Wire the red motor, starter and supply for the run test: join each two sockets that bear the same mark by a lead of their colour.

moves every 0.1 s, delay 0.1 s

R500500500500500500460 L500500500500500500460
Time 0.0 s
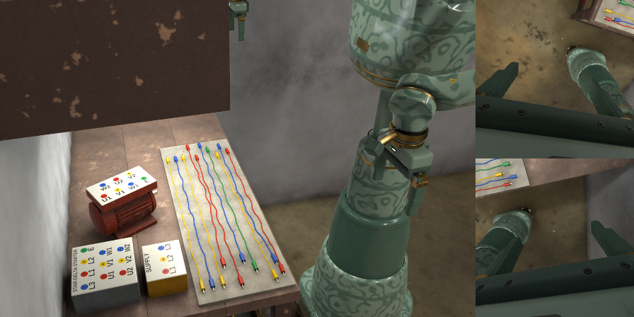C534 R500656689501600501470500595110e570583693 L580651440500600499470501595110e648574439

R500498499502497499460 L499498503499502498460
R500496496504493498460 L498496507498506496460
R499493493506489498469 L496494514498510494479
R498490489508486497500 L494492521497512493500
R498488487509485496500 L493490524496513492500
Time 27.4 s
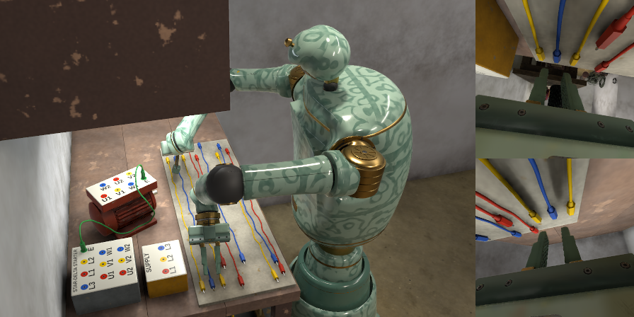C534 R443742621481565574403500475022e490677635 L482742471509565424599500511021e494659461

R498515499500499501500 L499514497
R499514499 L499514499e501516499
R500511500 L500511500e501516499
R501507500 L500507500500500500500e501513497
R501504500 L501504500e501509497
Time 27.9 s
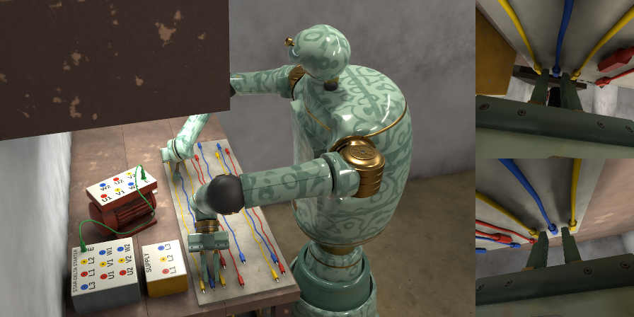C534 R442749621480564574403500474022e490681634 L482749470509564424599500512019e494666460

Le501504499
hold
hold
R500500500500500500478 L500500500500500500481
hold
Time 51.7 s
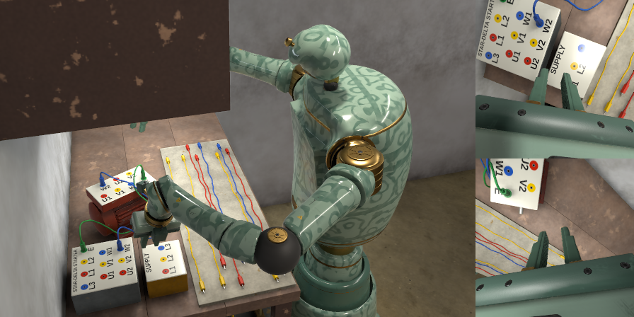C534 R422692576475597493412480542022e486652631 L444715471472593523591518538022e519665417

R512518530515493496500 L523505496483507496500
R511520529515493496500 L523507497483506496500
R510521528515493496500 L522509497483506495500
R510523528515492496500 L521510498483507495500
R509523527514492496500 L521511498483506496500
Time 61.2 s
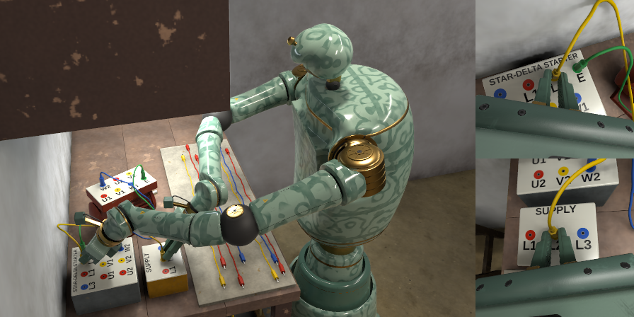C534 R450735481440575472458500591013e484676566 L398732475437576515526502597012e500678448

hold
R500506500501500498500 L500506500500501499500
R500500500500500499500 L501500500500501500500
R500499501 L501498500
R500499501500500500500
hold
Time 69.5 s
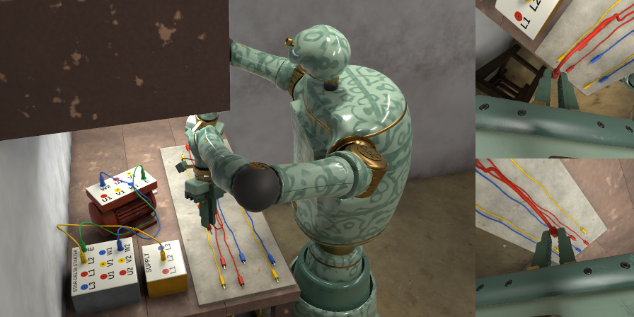C534 R470711574481595523407475528012e488648633 L478707483497597476573518566012e510639432

R490473454485509505500 L459475498510494511500
R490475454486508505500 L458476498510494511500
R491477452486508506500 L456478498511494511500
R491480451485508506500 L456480499511494511500
R490483449485509506500 L454483499510494512500
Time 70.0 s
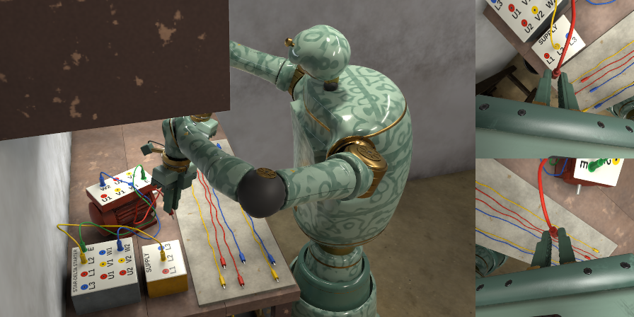C534 R464697548473596501416476549012e484642620 L455693481480598494561517577012e511640429

R490487449485509505500e492503469 L453486499510494512500
R491493447485508505500e492508469 L452490498511494511500
R491499447485508506500e493511468 L451495498511494511500
R491507447486509506500e493517465 L451504498510493512500
R492514447485509506500e495520465 L452512497510493512500
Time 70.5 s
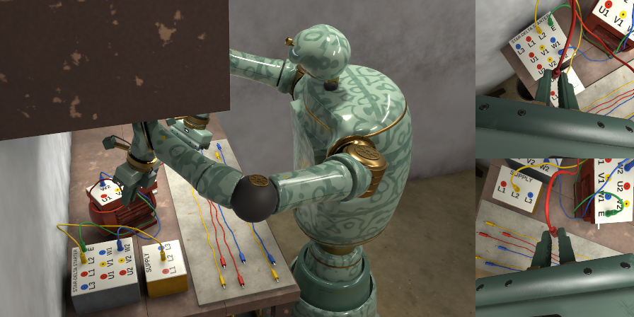C534 R459691520463591480428485568012e479643603 L429686480461592510548511587012e508646432

R493521449485509506500e496526468 L456521496511494512500
R494526454486508506500e498530470 L462528494510494511500
R495534457488507505500e501533467 L469537492509495510500
R495537460491505504500 L476541490507496508500
R497539462494503503500 L485544486
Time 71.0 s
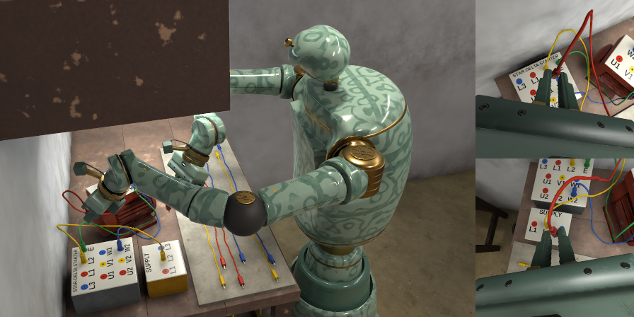C534 R455703492450580466441498581012e478657583 L406699476443580520536502593012e503660436

R498541465 L491545484501499502500
R499539470 L495541483
R500534475 L499534484
R500525482 L501524487
R500516490 L502514491
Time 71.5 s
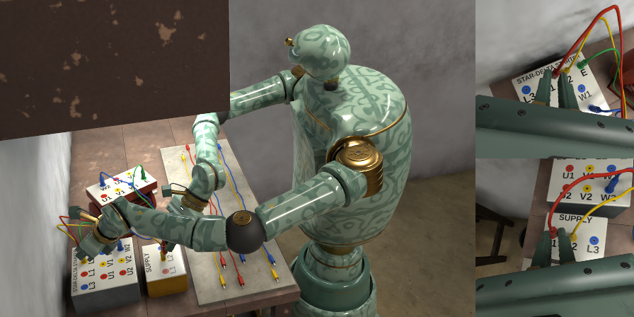C534 R453724474448577463443501582012e484672566 L400721466439576522534501594012e504674437

R500508496 L502507496
hold
L500499501
hold
R501501501
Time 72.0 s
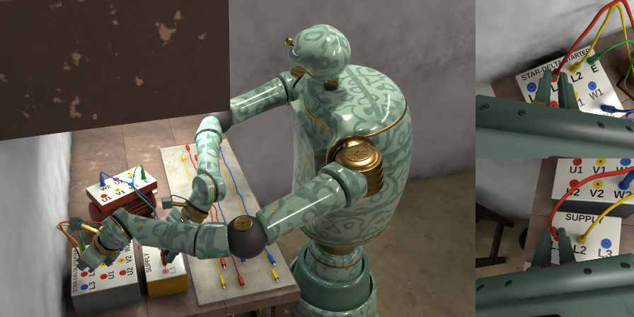C534 R453728471447576463443501582012e486675563 L401726464439576521534501594012e505676437

R501504501 L501502501
R500508502500500501500 L501505502501500500500
R500509502 L500507502
R500507501 L500507501
R501507500 L501507500
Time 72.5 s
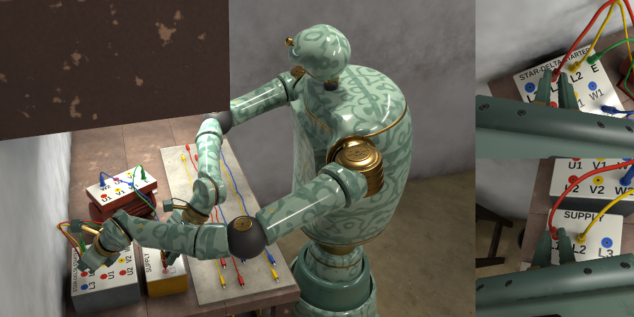C534 R453731471447576463443500582012e486677563 L401728464439576522534500594012e504677438

R501509500e501501498 L501507499
L501506500
hold
hold
R500505500 L500505501500501498500
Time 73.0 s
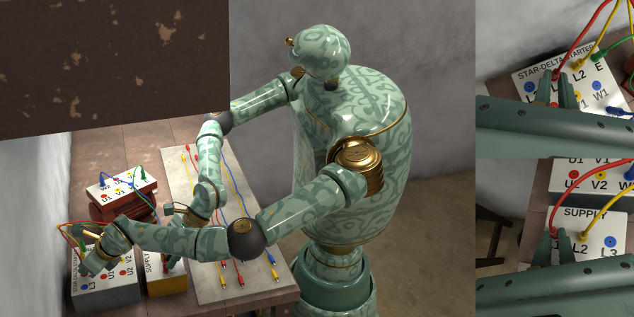C534 R453734471447576462443500582012e486677563 L401730464439576522534500594012e505678438

R500510500501500499500 L500509501
R499514501502500498500 L500512501499500498500
R500514501502500497500 L500513501499500497500
R500515501 L500513501
hold
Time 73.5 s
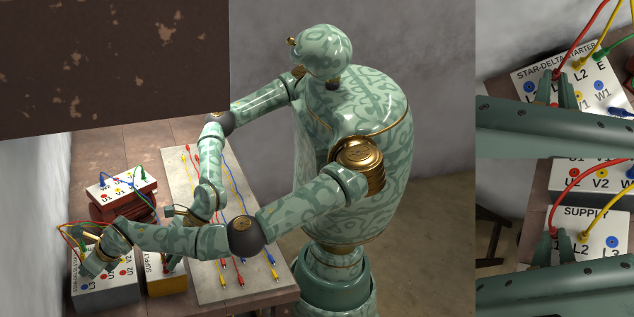C534 R453735471446576462443500582013e487679562 L401732464440577521534500594012e503679441

hold
hold
R499505501501500498500 L500505500500500499500
R500500501500500499500 L501499500501500500500
R500499501500501500500 L501497500
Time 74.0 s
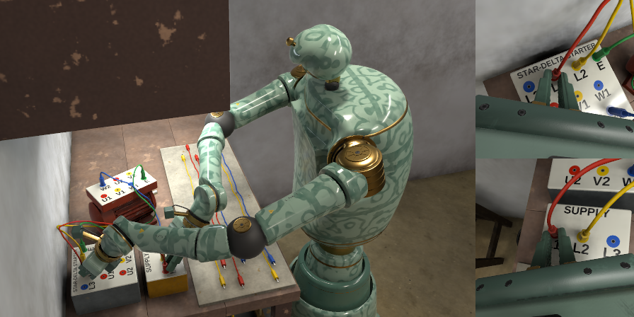C534 R453736471447576462442501582012e487679562 L401732464439577522534500594012e504679440

hold
hold
L501499500
hold
hold
hold
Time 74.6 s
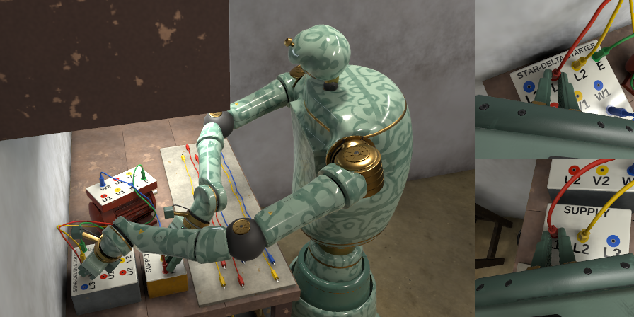C534 R453736471447576462443501582012e487679562 L401732464440577522534499594012e504679439

L501499500
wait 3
R500499501501500500510 L501499500500500500510
hold
hold
R503493502 L503495500
R507484505 L506487499
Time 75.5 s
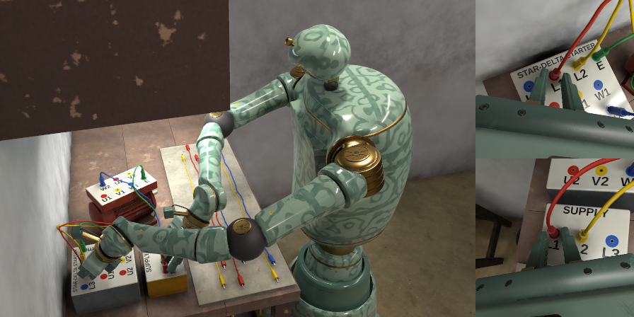C534 R453736471447576463443500582022e487679562 L401732464440577522534499594022e504679439

R512473512 L512478497
R517463521 L518470496
R519459529503498499500e486472527 L523467495497502498500
R518462536507495498500e487467529 L527468495494504495500
R516468543511493496500e490467530 L530471496492505492500
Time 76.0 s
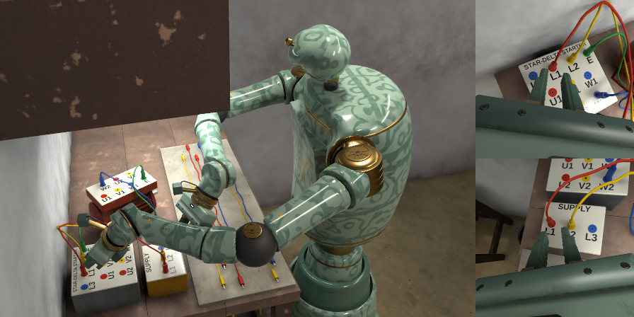C534 R460720480447577463442499581022e481670572 L408719462440577521535501594022e510673428

R513474549514492495500e492468533 L533473496490507490500
R511480552516491494500 L536476498488508489500
R509486554516491494500 L538481499488508488500
R506490556516491494500 L539485500488508488500
R505494557517491494500 L541490501488507488500
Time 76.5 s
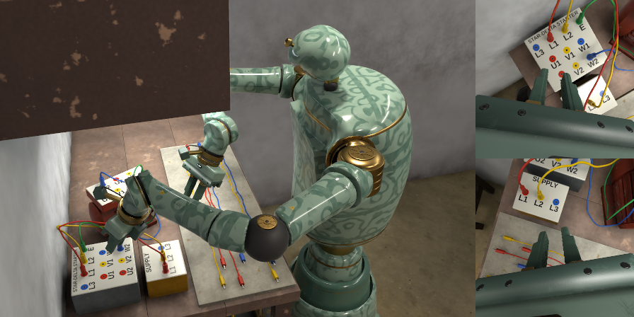C534 R467707506459588476430486570022e477654590 L426706461457589512547511588022e514661421

R504498556517491494500 L542494503488507488500e506481496
R502501556516490494500 L543498503488508488500
R501504557516490494500 L542502504488508488500
R500505557517491494500 L541506505488507488500
R499507557517491494500e508498530 L541508506488507488500
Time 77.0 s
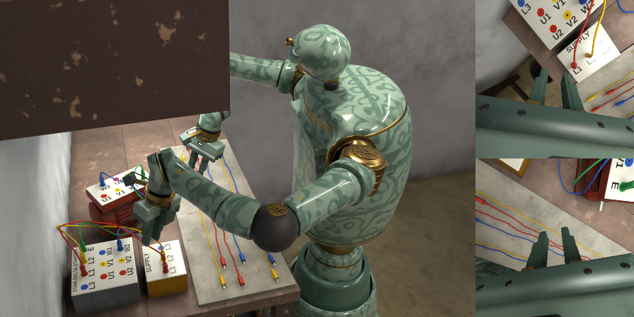C534 R469707537471596498417476550022e480647610 L449703462476597495562519576022e517653419

R499509556516491494500e508504528 L541510506488508488500
R498511555516491494500 L539513507488508488500
R497513555517491494500 L538515507488507488500
R497514555517491494500 L537516507487507488500
R497515554516491494500 L536519507487508488500
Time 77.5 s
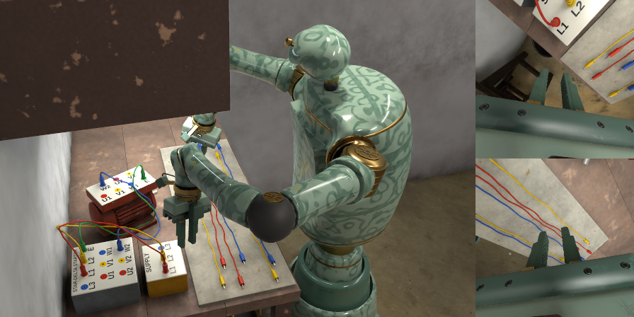C534 R468712568480595522407474527022e485648626 L470709465495597475575520562022e516648421

R496517554516491495500 L535520507488508488500
R495519554517491495500 L534522507488507488500
R496520552517491494500 L532523507488507489500
R495522551516491494500e510517518 L530525507489507489500
R495524550516491495500e510522516 L528527507489507489500
